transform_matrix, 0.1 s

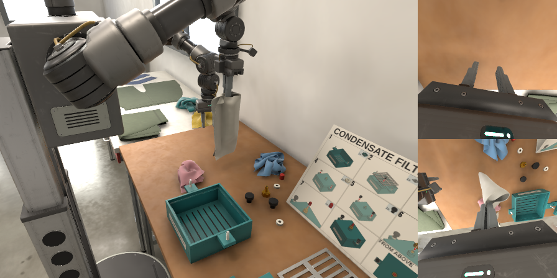R 505 -28 1147, 0 0 -100, 9 -100 0, 2. L 545 220 907, -1 0 -100, -98 17 1, 40. Base. Camera 81 -813 1454, 36 80 -48, 91 -41 0
right matrix: 0.996 0.086 -0.001 0.505 0.086 -0.996 0.003 -0.028 -0.001 -0.003 -1.000 1.147; gripper: 0.002
left matrix: -0.173 -0.985 -0.007 0.545 -0.985 0.173 -0.004 0.220 0.005 0.006 -1.000 0.907; gripper: 0.040
base: 0.000 0.000 0.000

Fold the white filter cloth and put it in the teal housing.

right matrix: 0.996 0.086 -0.002 0.506 0.086 -0.996 0.003 -0.028 -0.001 -0.003 -1.000 1.147; gripper: 0.000
